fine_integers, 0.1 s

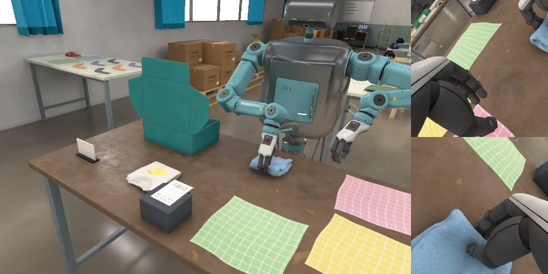R 471 26 826, -15 0 -99, 99 2 -15, 4, tips 16 40 122, 22 59 125, 4 58 124. L 413 270 930, 0 0 -100, -94 33 0, 32, tips 15 -23 124, 21 -70 125, 4 -70 125. Base. Camera 1418 345 1395, -76 -50 -42, -56 83 3
47123,2552,82627,-21200,-21668,1521,354,1616,3980,12221,2197,5879,12506,366,5789,12396,41280,27039,93005,18113,-25631,21,3189,1458,-2342,12386,2115,-7031,12501,422,-7031,12510,0,0,0

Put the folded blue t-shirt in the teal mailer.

46524,2428,84787,-20748,-21931,1741,0,1714,5396,11694,2080,4673,12061,392,5378,12212,41274,27038,93026,18115,-25634,22,3223,1471,-2317,12388,2113,-7075,12483,425,-7038,12506,-1,-18,0
